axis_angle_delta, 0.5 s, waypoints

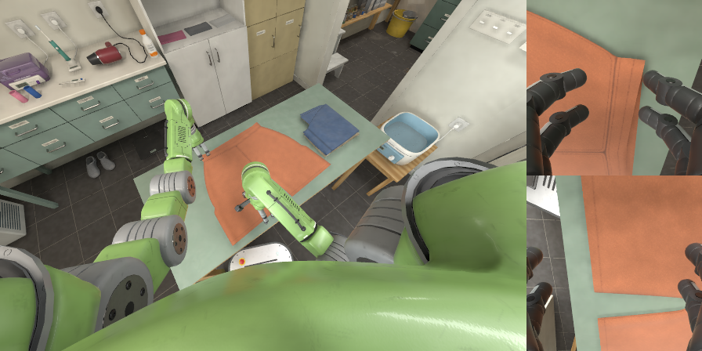R 311 -38 113, 0 0 -100, 89 46 -1, 123, tips 18 -70 147, 18 69 147, -18 69 147, -18 -69 147. L 638 187 100, 0 0 -100, 89 46 0, 48, tips 18 32 147, 18 -32 147, -18 -32 147, -18 32 146. Base. Head -12 63. Camera 95 -13 808, 44 -9 -89, -20 -98 0

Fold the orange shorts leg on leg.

right position: -1.9 3.6 -1.1; rotation: 0.56 0.43 0.71 0.1; gripper: 8.9; thumb: 0.0 1.5 0.0; index: 0.0 -2.2 0.0; middle: 0.0 -2.2 0.0; ring: 0.0 2.2 0.0
left position: -0.1 0.5 -1.0; gripper: 4.8; thumb: 0.0 0.0 0.0; index: 0.0 -0.1 0.0; middle: 0.0 -0.1 0.0; ring: 0.0 0.0 0.0
base: 0.0 0.0 0.0
